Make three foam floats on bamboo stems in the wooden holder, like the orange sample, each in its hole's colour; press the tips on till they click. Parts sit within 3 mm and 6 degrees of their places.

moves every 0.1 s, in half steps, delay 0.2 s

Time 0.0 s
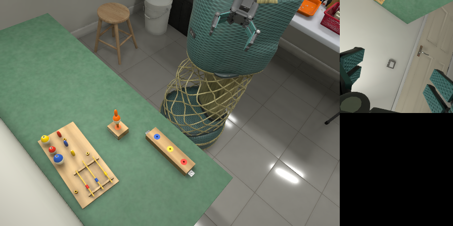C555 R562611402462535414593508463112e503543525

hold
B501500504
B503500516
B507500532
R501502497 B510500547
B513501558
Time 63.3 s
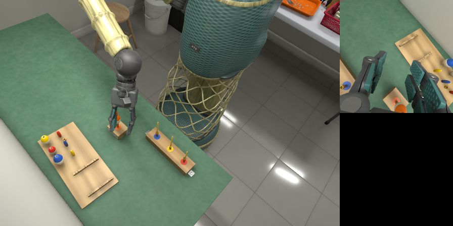C555 R474682354493585448401500514047e424603487

R406524467e484534504
R406524467498502500500e486536500
R406528467498504500500e488536498
R406530467e491536493
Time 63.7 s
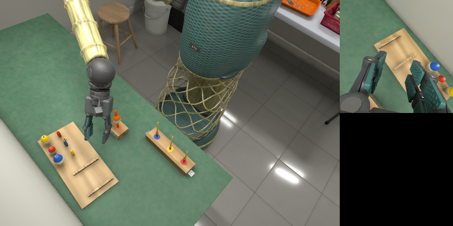C555 R453688347492585448401500515047e421610487

R408532467e492538489
R409534469e492540489
R411536469498502502500e494540487
R423536473e496538486
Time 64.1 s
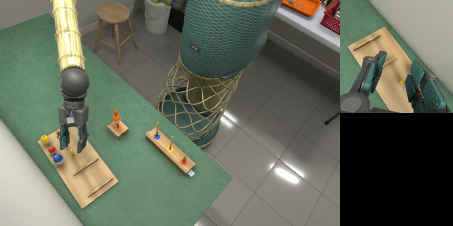C555 R432695340491585448401500516047e419619486

R440532476e498534486
R464528487498502500500
R485522494
hold
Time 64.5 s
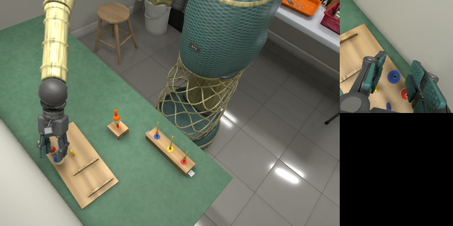C555 R419702336491585447401500517047e418626483

hold
hold
R502500500
hold
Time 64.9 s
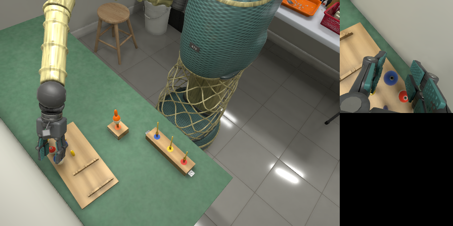C555 R418704335490584447402500517047e418627482

hold
R502516502502500500500
R500536502
R500550502e499524490
R500552502e497526494
R502542502e499522492
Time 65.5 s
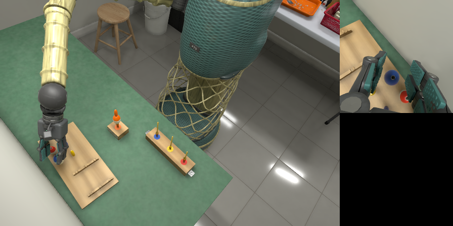C555 R418709336490585448402500518047e418630481

R502526500e501512492
R502514500e499510496
hold
hold
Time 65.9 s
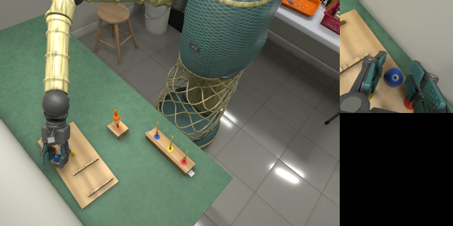C555 R419717336490585448402500517047e418633480

R500500500
R500500500500500502483
hold
hold
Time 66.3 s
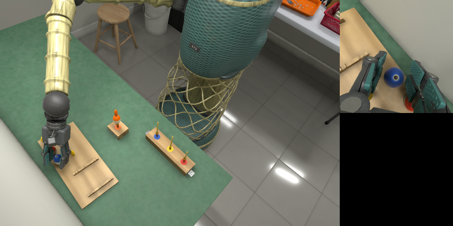C555 R418717336490585448402499518047e418633480

hold
hold
R502498500500500500495
hold
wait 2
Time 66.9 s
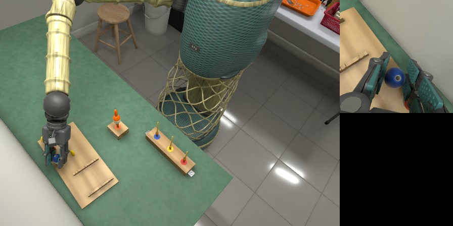C555 R418717336490585448402499517034e418633480

R500488500
R502470502
R515446504
R530432510500502500500e502462512
R553430518e503454518
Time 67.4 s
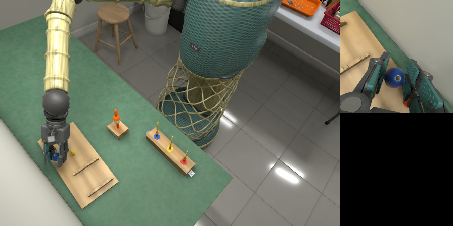C555 R420711336490585448402499517034e418629481

R574436525502502500500e505448519
R587442530502502500500e508446515
R593448531502502500500e510450513
R594456533e511454508
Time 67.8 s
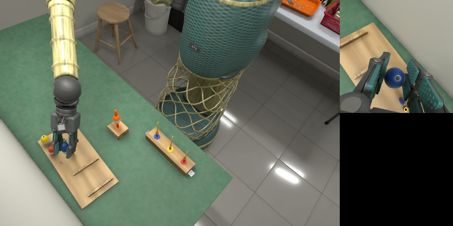C555 R434697341488585448402499519034e419618485

R594460533502502500500e513454506
R596462532e514456502
R600464532500502500500e518458497
R600466532500504500500e519458495
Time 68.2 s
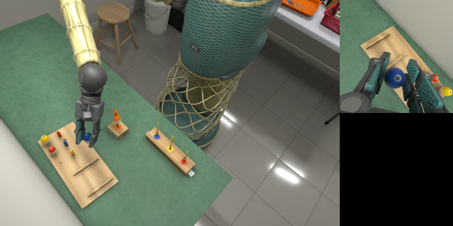C555 R454688348487585448402498521034e422608487

R600470534e523458491
R598470534502502500500e525458488
R598472534502502500500e526462484
R600474534502502500500e527464480
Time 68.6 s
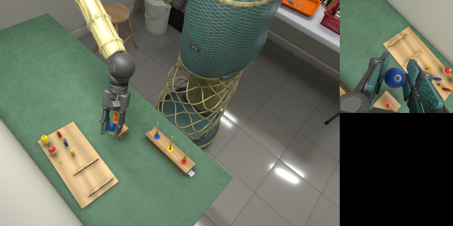C555 R475681355486584448403498523034e427599485

R600476534502502500500e531462477
R600480534e535464475
R596482532500502500500e536466472
R585490528e532474473
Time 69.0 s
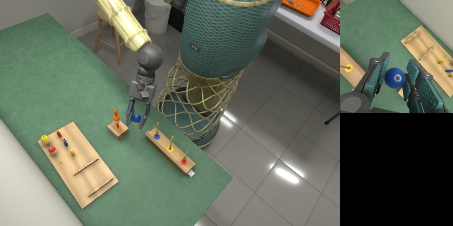C555 R497676362485585449403498525034e433591480

R566498521e527482476
R540508512e515494482
R517512506e506502487
R504510501e501504494
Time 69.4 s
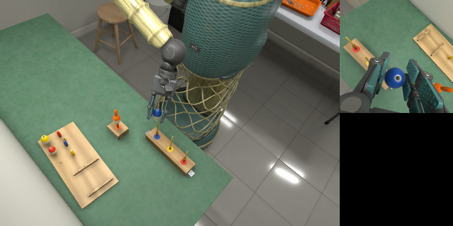C555 R511675367484585449403498526034e439586475

Re500502498
hold
hold
R500508500
R498516500
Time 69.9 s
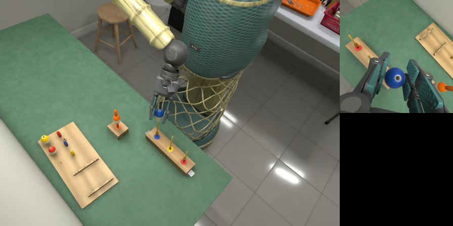C555 R512676367485585449403498525034e439587475

R500516500
R500512500
R500510500
R500510500
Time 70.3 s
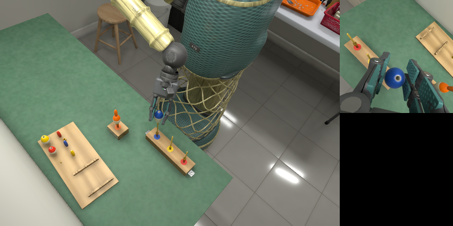C555 R512679367485585449403498525034e439588474

R500514500
R500520500e497514492
R502532500e496520486
R502542500e497524482
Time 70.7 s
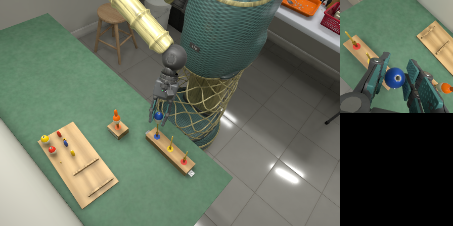C555 R512682367485585449403498525034e439590473

R502552502e497528478
R502558502e497532476
R502556500e497532478
R502546500e499528482
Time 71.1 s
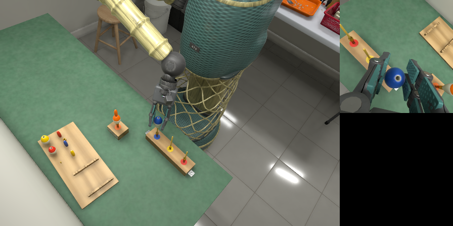C555 R512691367485585449403498525034e438595468

R500530500e498518488
R500514500e499508494
R500504500e500504498
hold
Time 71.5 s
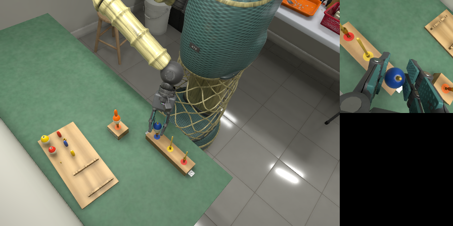C555 R512700367485585449403498525034e437600465

hold
R500500500500502500513
hold
hold
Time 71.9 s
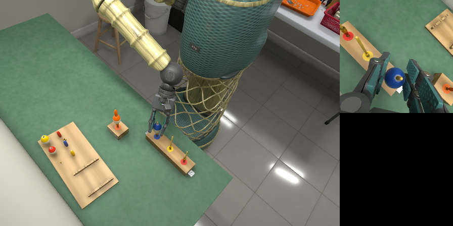C555 R512700367485585449403498525034e437600465

hold
R500498500
R500486500
R500470500
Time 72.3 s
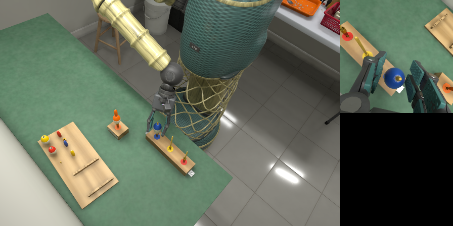C555 R512700367484585449404498526047e437600465

R500442500
R494422499e503458532
R471422494500504500500e494466541
R439436487500510500500e486478544
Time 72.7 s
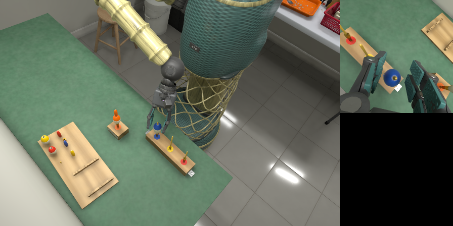C555 R511689367484585449404498526047e438593470

R415460482500516500500e480492541
R402482478500520500492e477504534
R398500479500520500500e478514528
R396508477500520500500e479518523
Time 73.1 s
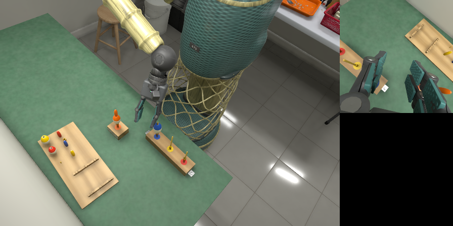C555 R495680364479585451407498536043e434591479

R396514479500520500500e480520517
R396518479498520500500e482520513
R398522479498520502500e483524509
R400524478500520502500e484526504
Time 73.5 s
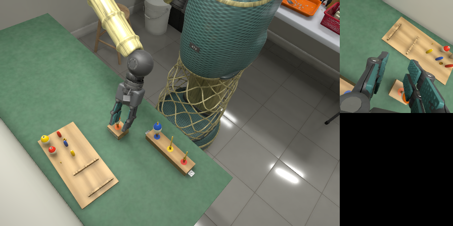C555 R472683359473585455413499550039e429595483

R400528478500520500500e486528500
R400530478498520500500e488526500
R400532480498520500500e489528496
R402534480498520500500e491530491
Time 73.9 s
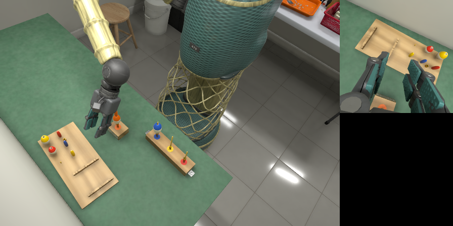C555 R450688355466585459421499562039e426601484

R402536480500520502500e490532489
R404538480500520502500e492536485
R404540480498520500500e495536481
R408542481498520500500e497536480
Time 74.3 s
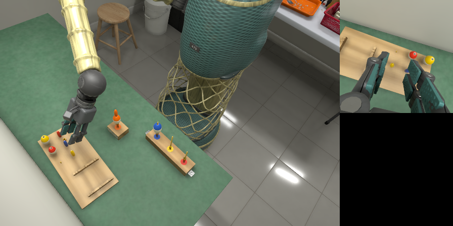C555 R428696351461585465432499573039e424608481

R418540482498514502500e495538482
R435540485500508502500
R460532492500504500500
R485524496498502500500
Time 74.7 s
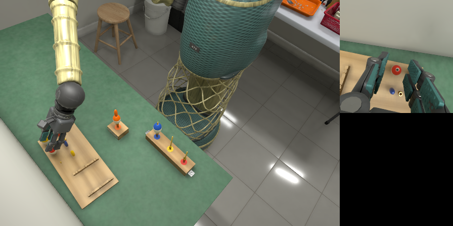C555 R410705347457585469440499580039e423616478

R500512498
hold
hold
hold
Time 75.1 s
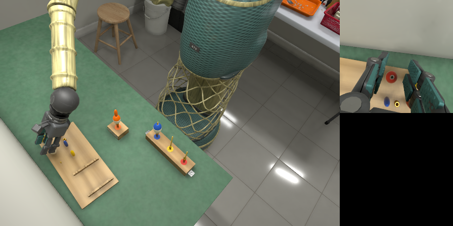C555 R408709347457585469441499580039e423618477

hold
hold
hold
R502498500
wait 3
R500514500
R500530500
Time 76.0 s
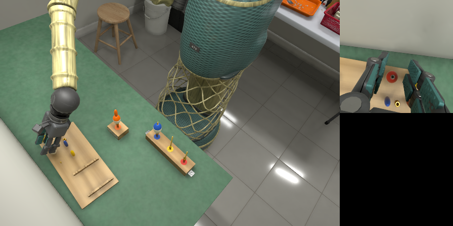C555 R408709347457584469441499580039e423618477

R500542500
R498542500e497526490
R500532500e495526495
R500520500e497516496
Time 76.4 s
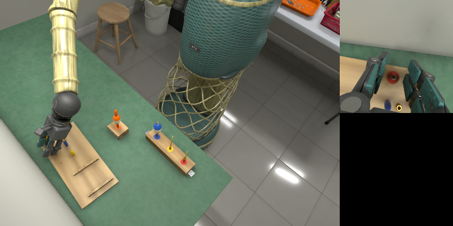C555 R408716347457585469441499580039e423622475

R500512500
hold
hold
R500500500500500500484
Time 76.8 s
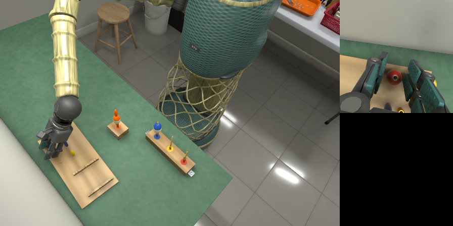C555 R408720347457584469441499580039e422624475

hold
hold
R502498500500500500495
hold
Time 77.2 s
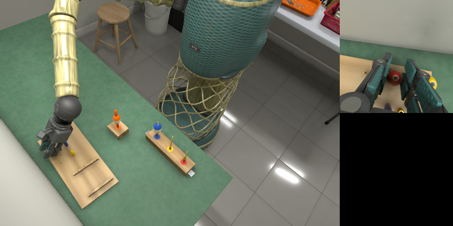C555 R408720347457585469441499580026e422624475

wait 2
R500486500
R502472500
R514452500
R532440499502498500500e507464507
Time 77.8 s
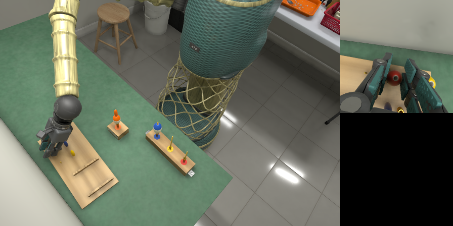C555 R408717347457584469441499580026e423622475

R558436496502492500500e509464505
R580444496500488500500e510464503
R594452494500486500500e512464500
R598456496500484498500e514468496
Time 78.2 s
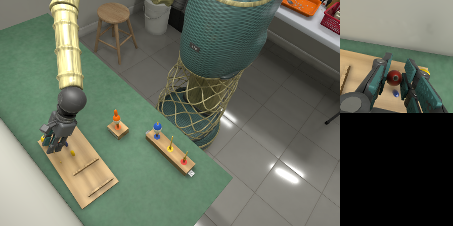C555 R420704346458584466437499577026e425614476

R598462494500482498500e515470494
R600466493500482498500e517474489
R602468495502484498500e518476485
R602470495502484498500e520476483
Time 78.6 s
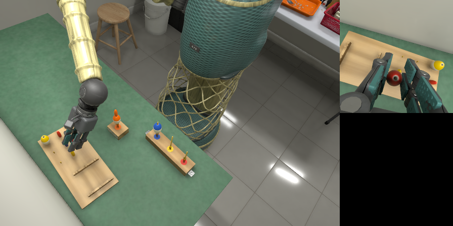C555 R441696345463585461427500569026e428607475

R602472495500484498500e521478481
R602474495500482498500e521482479
R602476493500482498500e523480478
R602476493500484498500e526480474
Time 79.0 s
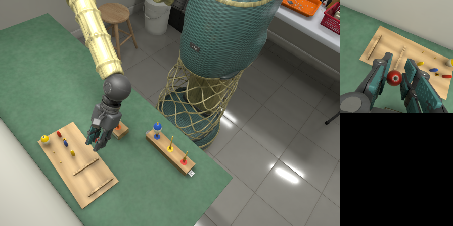C555 R463690344469585457420500559026e432602471

R604478495500484498500e528482472
R604478495500482498500e528484472
R604482495500482498500e530486469
R604482495500484498500e534486467
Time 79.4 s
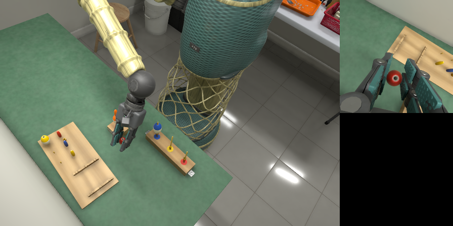C555 R485685342475585454413501549026e438598465

R606484495500484500500e535488465
R606486495500482500500e535490465
R604488495500482498500e537492464
R604490495500484498500e539494462
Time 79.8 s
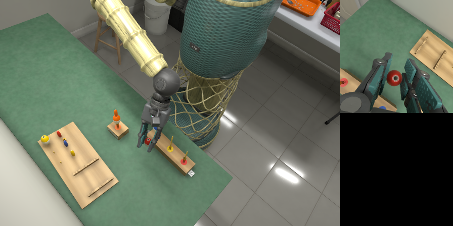C555 R508681341481585451407501538026e446595457

R606492495500484498500e541496460
R602498495500484498500e543498459
R588506495500488498500e541502462
R570514496e535506465
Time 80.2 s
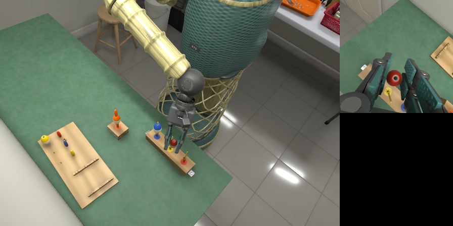C555 R531680340488585449404503526026e455594449

R542520498
R518520499500498500500
R504514501
hold
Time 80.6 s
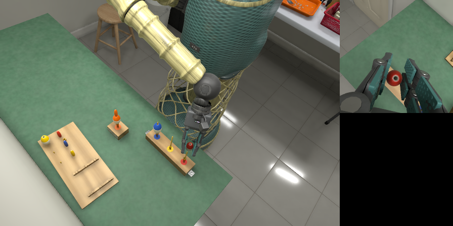C555 R541683339490585449403503524026e461595443

hold
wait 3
R498500500
hold
hold
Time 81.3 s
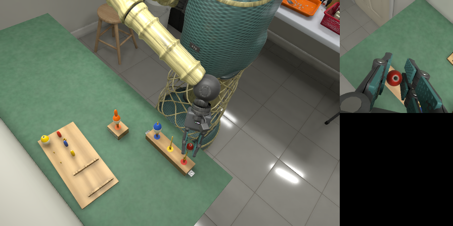C555 R541684339490585449403503523026e461595443

hold
R498506500
R498514500
R498514500
R500510498
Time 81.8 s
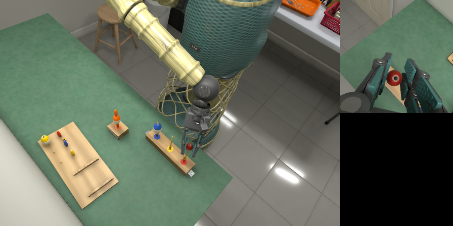C555 R540685339490585449403503523026e461596443

R500508500
R500510500
R500512500
R502516500e495514495
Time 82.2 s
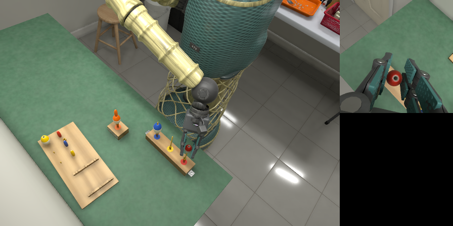C555 R540688339490585449403503523026e461597442

R502524500
R500532500
R500538500
R502542502e498524488
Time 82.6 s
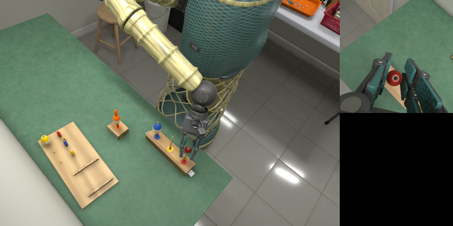C555 R540693339490585449403503523026e461600441

R502542500
R500536500
R500522500
R500510502
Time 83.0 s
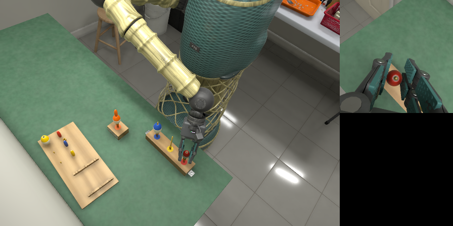C555 R540702339490585449403503523026e461604438

R500504500
R500502500
hold
hold
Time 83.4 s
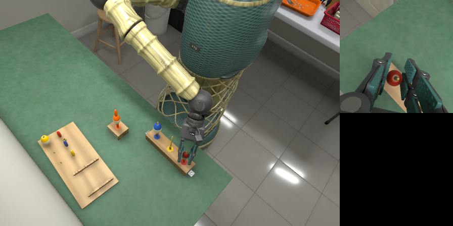C555 R540703339490585449403503523026e461605438

R500498500500500500513
hold
hold
hold
